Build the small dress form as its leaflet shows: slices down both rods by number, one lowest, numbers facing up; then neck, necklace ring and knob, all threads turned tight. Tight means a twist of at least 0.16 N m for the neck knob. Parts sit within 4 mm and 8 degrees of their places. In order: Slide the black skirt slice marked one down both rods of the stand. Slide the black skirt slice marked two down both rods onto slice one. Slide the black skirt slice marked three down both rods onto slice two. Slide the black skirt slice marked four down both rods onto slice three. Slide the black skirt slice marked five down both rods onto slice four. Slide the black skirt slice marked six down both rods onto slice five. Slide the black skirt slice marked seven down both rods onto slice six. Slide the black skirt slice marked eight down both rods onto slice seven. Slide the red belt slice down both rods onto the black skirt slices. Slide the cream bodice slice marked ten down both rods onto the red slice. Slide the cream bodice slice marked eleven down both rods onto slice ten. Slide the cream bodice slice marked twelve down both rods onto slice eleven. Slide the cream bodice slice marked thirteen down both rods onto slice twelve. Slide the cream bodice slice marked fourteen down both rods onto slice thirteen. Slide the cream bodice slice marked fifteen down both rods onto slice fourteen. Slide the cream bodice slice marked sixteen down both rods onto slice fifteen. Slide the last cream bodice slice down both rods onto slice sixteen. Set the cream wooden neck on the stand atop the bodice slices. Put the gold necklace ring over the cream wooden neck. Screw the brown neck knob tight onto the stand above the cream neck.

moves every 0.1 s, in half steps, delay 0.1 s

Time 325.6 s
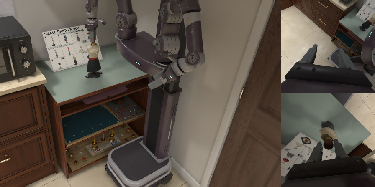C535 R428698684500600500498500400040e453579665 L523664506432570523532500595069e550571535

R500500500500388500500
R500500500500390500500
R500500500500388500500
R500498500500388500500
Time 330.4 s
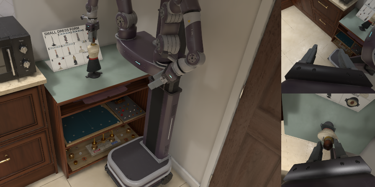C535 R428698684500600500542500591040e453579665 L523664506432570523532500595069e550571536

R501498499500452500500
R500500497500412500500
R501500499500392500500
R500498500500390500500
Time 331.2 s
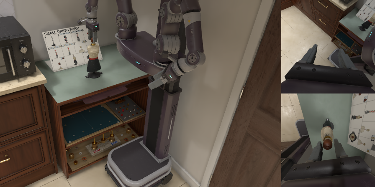C535 R428698684500600500426500567040e452579665 L523664506432570523532500595069e550571536

R501498499499388501500
R500500500499388501500
R500500500500390500500
R500498500500390500500
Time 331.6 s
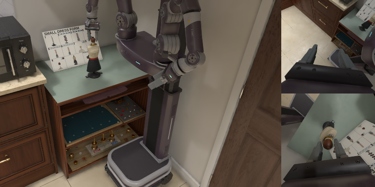C535 R428698684500600500400500491040e453579665 L523664506432570523532500595069e550571536

R500498500500388500500
R500498500499388499500
R500500500499388499500
R501500499500390500500
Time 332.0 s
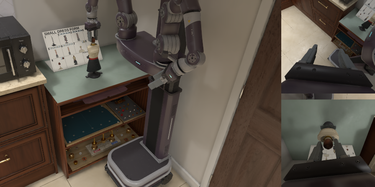C535 R428698684500600500439500421040e453579665 L523664506432570523532500595069e550571536

R501500499499390501500
R500498500499390501500
R500498500500390500500
R500498500500388500500
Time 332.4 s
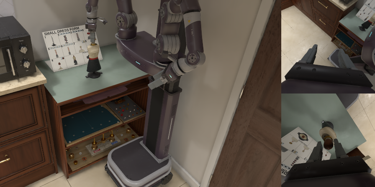C535 R428698684500600500516500401040e453579665 L523664506432570523532500595069e550571536

R500498500500388500500
R500500500500388500500
R501500499500390500500
R501498499499390501500
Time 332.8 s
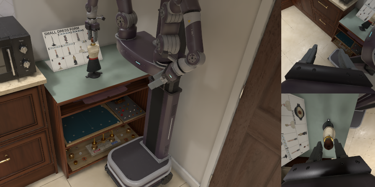C535 R428698684500600500584500446040e453579665 L523664506432570523532500595069e550571536

R500498500499388501500
R500498500500388500500
R500500500500390500500
R500500500499398501500
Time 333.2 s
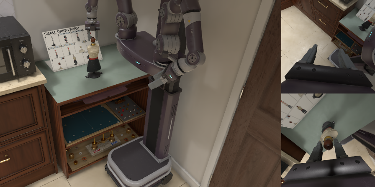C535 R428698684500600500597500525040e453579665 L523664506432570523532500595069e550571536

R500498500499436501500
R501498499500476500500
hold
R500500500500500500460
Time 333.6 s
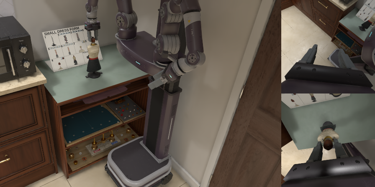C535 R428698684500600500580500560040e453579665 L523664506432570523532500595069e550571536

hold
hold
hold
R500498500500508500500
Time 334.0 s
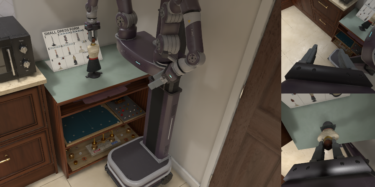C535 R428698684500600500580500560028e453579665 L523664506432570523532500595069e550571536

R500498500501546501500
R500498500501588501500
R500498500500608500500
R500498500500612500500
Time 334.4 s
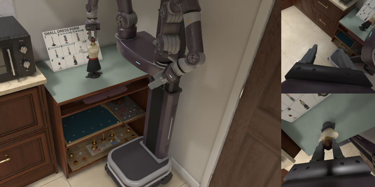C535 R428698684500600500598500521028e453579665 L523664506432570523532500595069e550571536

R500498500501610499500
R500498500501610499500
R500498500501610499500
R497498500500612500500
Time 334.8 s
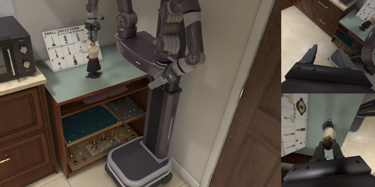C535 R428698684500600500581500442028e453579665 L523664506432570523532500595069e550571536

R497498500500610500500
R497498500500610500500
R497498500501612499500
R497498503501612499500
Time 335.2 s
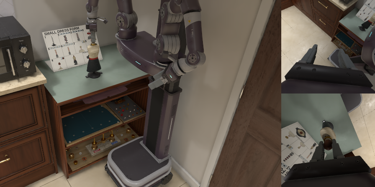C535 R429698684500600500513500401028e453579665 L523664506432570523532500595069e550571536

R497498503501612501500
R497498503501610501500
R497498503501610501500
R497498503501610499500
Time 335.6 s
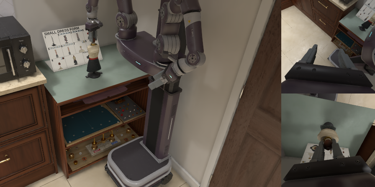C535 R428698684500600499436500423028e453579665 L523664505432570523532500595069e550571536

R497498503501612499500
R499498504503612500500
R499498504503612500500
R499498504501610499500
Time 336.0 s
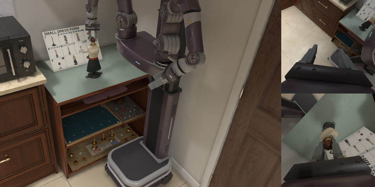C535 R428698684500600500400500496028e453579665 L523664505432570523532500595069e550571536

R499498504501610499500e496496504 Le500502500
R500498506501612499500
R502498504501610499500
R502498504503612500500
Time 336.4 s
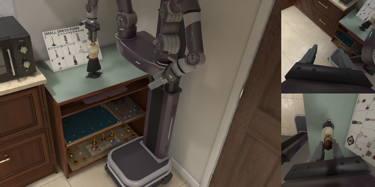C535 R428699684500600499429500571028e452579665 L523664505432570523532500595069e550571536

R502498504503612500500
R502498504501610499500
R502498504501610499500
R501496501503604500500
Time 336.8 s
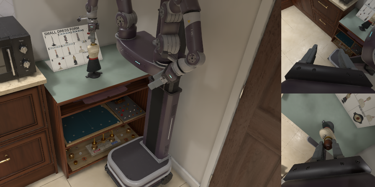C535 R428699684500600499504501600028e452579665 L523664505432570523532500595069e550571536

R501496501503566500500
hold
hold
R501496501500500500500
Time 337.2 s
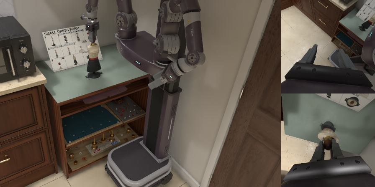C535 R428699684500600500542500591028e452579665 L523664506432570523532500595069e550571536

hold
hold
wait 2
R501496501501500499512
hold
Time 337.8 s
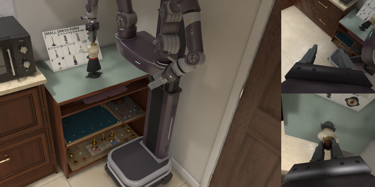C535 R428699684500600500542500591028e452579665 L523664506432570523532500595069e550571536

R503498500500500500500
hold
R501500499500474500500
R500500500500432500500
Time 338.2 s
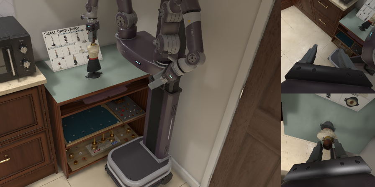C535 R428698684500600500542500591040e453579665 L523664506432570523532500595069e550571536

R500498500500400500500
R500498500499388501500
R500498500499390501500
R500500500500390500500
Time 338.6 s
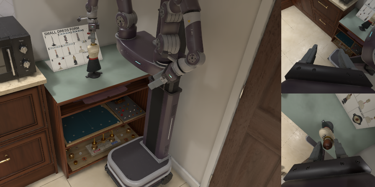C535 R428698684500600500480500598040e453579665 L523664506432570523532500595069e550571536

R501500499500388500500
R501498499499390499500
R500498500499388499500
R500500500499388501500
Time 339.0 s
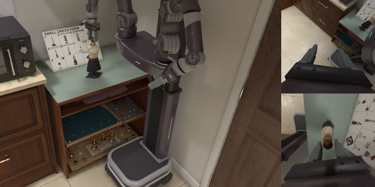C535 R428698684500600500414500552040e453579665 L523664506432570523532500595069e550571536

R500500500499390501500
R501498499500390500500
R500498500500388500500
R500498500500388500500
